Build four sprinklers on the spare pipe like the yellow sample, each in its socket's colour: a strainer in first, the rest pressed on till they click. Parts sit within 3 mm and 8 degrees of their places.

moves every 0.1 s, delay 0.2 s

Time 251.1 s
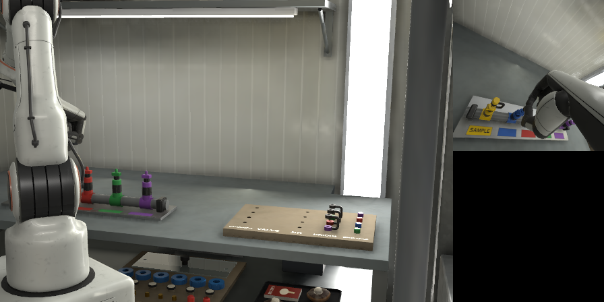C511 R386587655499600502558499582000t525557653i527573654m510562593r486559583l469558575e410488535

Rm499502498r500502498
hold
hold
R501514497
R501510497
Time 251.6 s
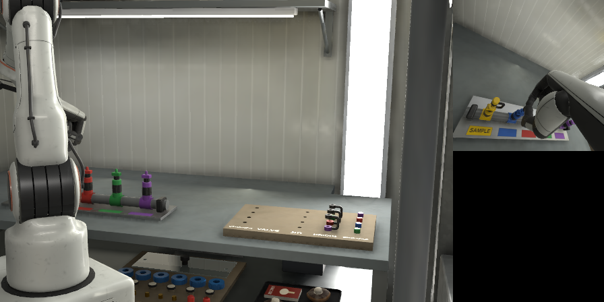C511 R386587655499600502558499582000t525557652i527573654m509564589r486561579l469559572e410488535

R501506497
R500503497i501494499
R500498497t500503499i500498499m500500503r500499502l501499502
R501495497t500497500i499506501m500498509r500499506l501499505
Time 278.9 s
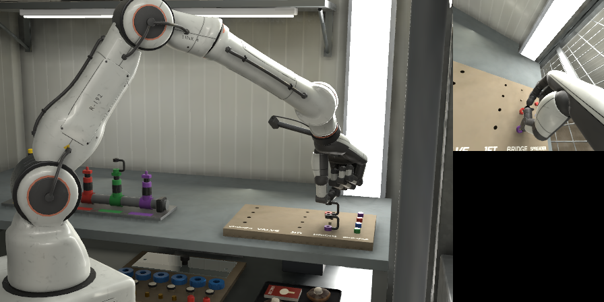C511 R564602599500600500558500581000t524551655i526580657m509564589r486561580l469559573e460497532

R449482516
R444484517
R442485517
R442486518
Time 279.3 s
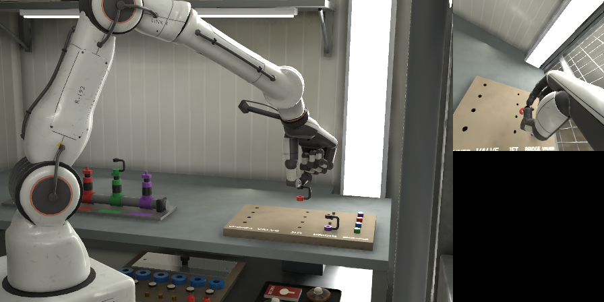C511 R543594606501600500558499581000t524551655i526580657m509564589r486561580l469559573e444490529

R443486518
R442486518
R443486517
R443486517
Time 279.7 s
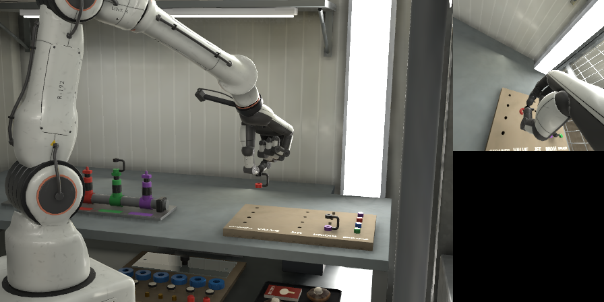C511 R517588614501600500558499581000t524551655i526580657m509564589r486561580l469559573e427486522

R442485518
R443486518
R443486518
R443486518500500501500
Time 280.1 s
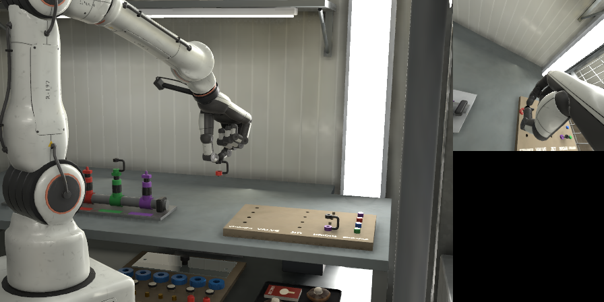C511 R492582622501600500558499581000t524551655i526580657m509564589r486561580l469559573e417485513

R443486518
R442486518
R443486518
R443486518
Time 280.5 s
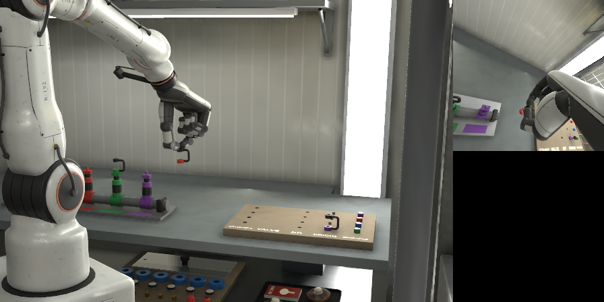C511 R467576630501600501559499581000t524551655i526580657m509564589r486561580l469559573e415486506

R443486518
R443486518
R442487519
R442490519
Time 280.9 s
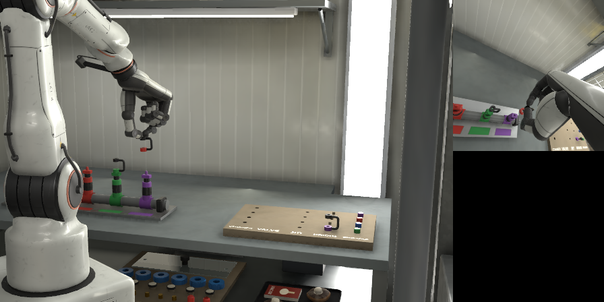C511 R442570637501600501559499581000t524551655i526580657m509564589r486561580l469559573e418486506

R442498519
R447508517
R458518514
R470523509t502510495
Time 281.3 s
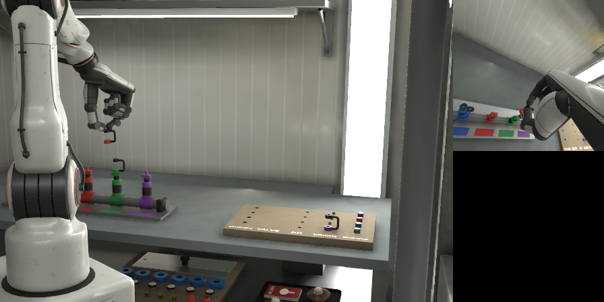C511 R417569646501600500558499581000t524551655i526580657m509564589r486561580l469559573e418485515

R482521505
R491515503500500501500
R497507501
hold
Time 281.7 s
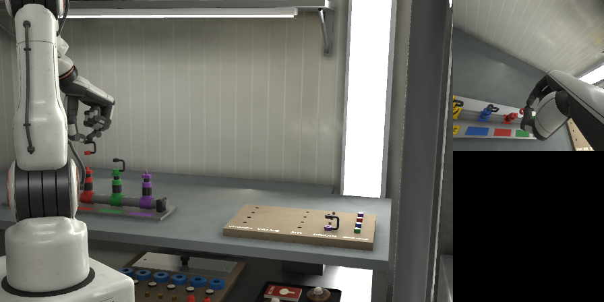C511 R407578649501600500558500581000t524550655i526580657m509564589r486561580l469559573e416485522

hold
hold
hold
hold
R502500499
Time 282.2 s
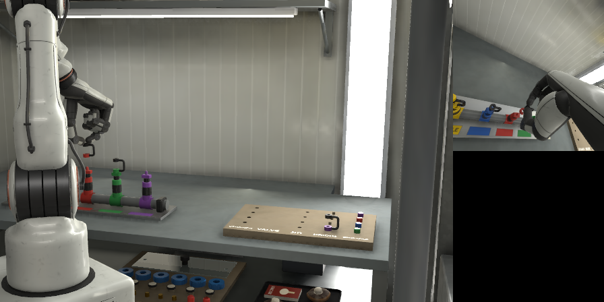C511 R407578649500600500558500581000t524550655i526580657m509564589r486561580l469559573e416485522

hold
hold
hold
R501499499
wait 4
R500500499
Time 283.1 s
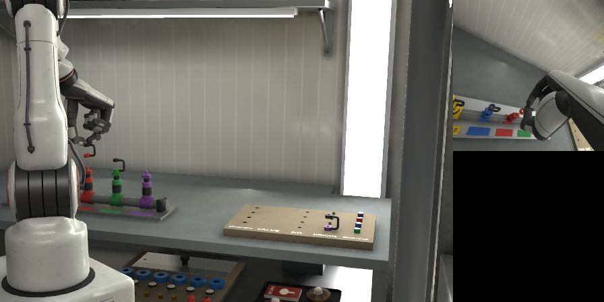C511 R407578649500600500558500581000t524550655i526580657m509564589r486561580l469559573e417485522

R500502498500501500500
R500504498500503500500
R500505498500503500500
R500505498500502500500
R500505498
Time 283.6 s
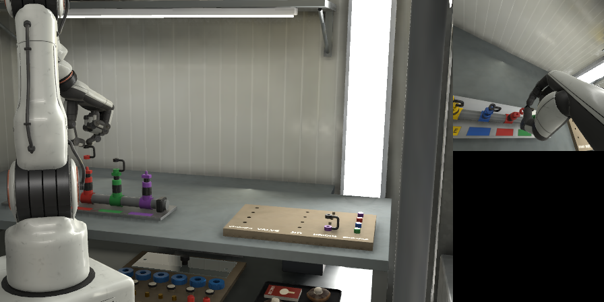C511 R407580648500600500561500579000t524550655i526580657m509564589r486561580l469559573e416485523

R500505499500501500500
R500505499
R501505499
R501505499
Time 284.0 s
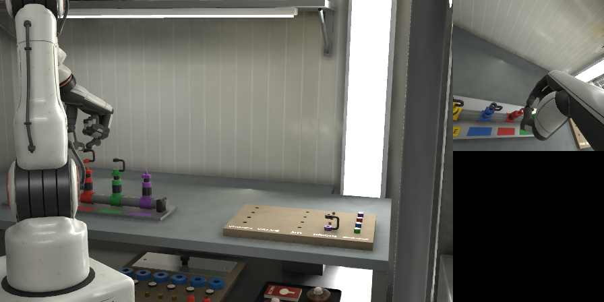C511 R407583648500600500562500578000t524550655i526580657m509564589r486561580l469559573e416486524

R501505499
R500504499
R500504499
R501504499
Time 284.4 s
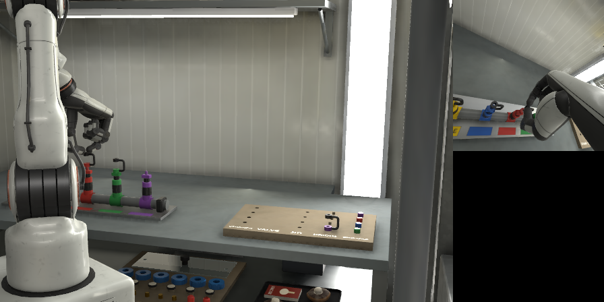C511 R407585648500600500562500578000t524550655i526580657m509564589r486561580l469559573e416486525

R501503499
R501502499
R501502499
hold
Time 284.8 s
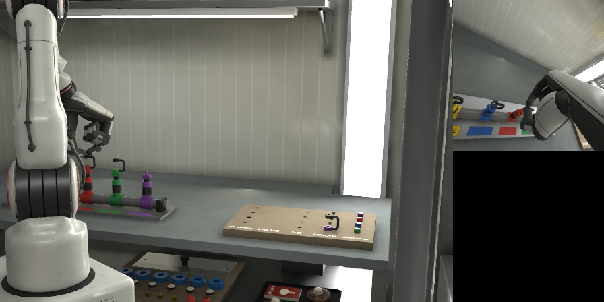C511 R407587648500600500562500578000t524550655i526580657m509564589r486561580l469559573e416486525

hold
Rt502509496i501492496
Rt501504498i500496498
Rt500499500i500501500
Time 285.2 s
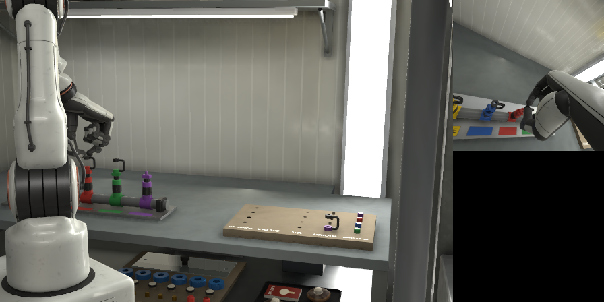C511 R407587648500600500562500578000t524550655i526580657m509564589r486561580l469559573e416486525

hold
Rt500498500i500502500
Rt500497500i500503500
Rt500496500i500505500m500499502r500499501l500499501
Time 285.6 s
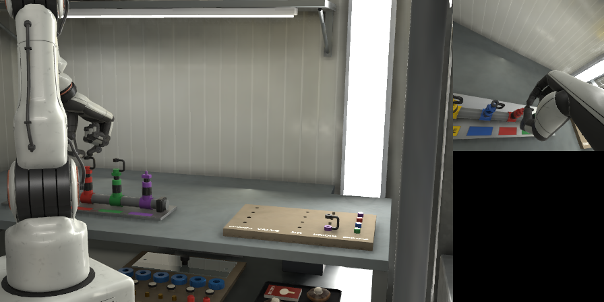C511 R407587648500600500562500578002t524549655i526581657m509564589r486561580l469559573e416486525

Ri499505500m500499508r500499502l501497504
Rm500497510r500497509l501496505
Rm500498510r500500507l501498507
Rm500500508r500499504
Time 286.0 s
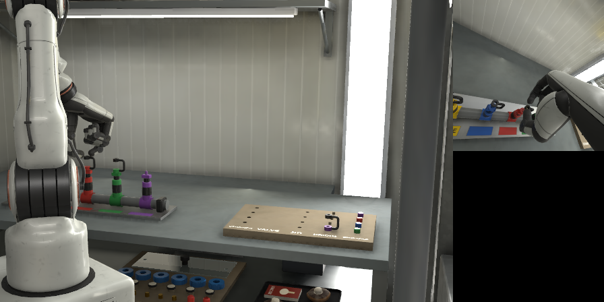C511 R407587648500600500562500578007t524546655i525587657m509562597r486558584l469556576e416486525

R501496499m500500503r500500503
R501493499m499501503r500500503l501500503
R501493499r500500503
R501497498r500500503l501500503
